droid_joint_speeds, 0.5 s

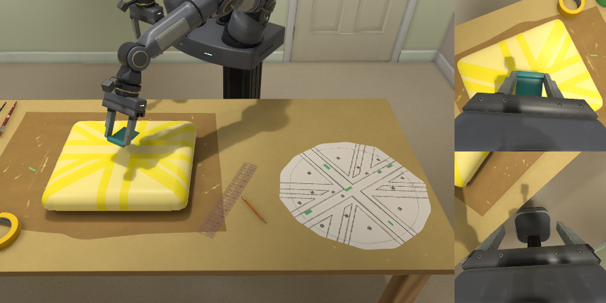R joints -46 35 -16 95 -9 62 37, 416 2 988, 0 0 -100, 0 -100 0, 110. L joints 2 64 11 46 135 -44 -154, 777 205 911, 53 5 -85, 10 -99 0, 57. Torso joints 500. Camera 1275 929 1626, -60 -42 -68, -58 82 0

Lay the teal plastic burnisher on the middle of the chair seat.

[0.00, 0.00, 0.00, 0.00, 0.00, 0.00, 0.00, 0.00, -0.02, 0.05, 0.01, -0.09, 0.00, -0.04, -0.04, 0.54, 0.000]
